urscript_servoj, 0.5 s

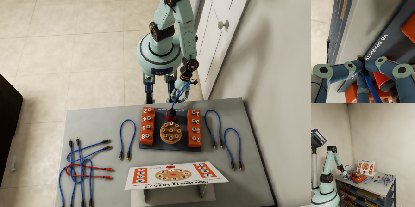R joints -23 11 140 -75 25 103, 353 58 63, 35 -24 -91, 91 -13 38, 7, tips 0 -10 144, 11 6 144, -11 6 145. Torso joints 272. Base. Camera 1010 -122 1213, -49 4 -87, 8 100 0
servoj([-0.3961, 0.1957, 2.4444, -1.3058, 0.4339, 1.7927])
rq_move(242)
set_thumb([0.000, -0.010, 0.144])
set_index([0.011, 0.006, 0.144])
set_middle([-0.011, 0.006, 0.145])
set_torso([0.272])
set_base([0.000, 0.000, 0.0000])

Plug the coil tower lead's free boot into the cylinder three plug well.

servoj([-0.4306, 0.1609, 2.0914, -0.5970, 0.7171, 1.5460])
rq_move(196)
set_thumb([0.000, 0.017, 0.125])
set_index([-0.024, -0.013, 0.111])
set_middle([0.025, -0.014, 0.111])
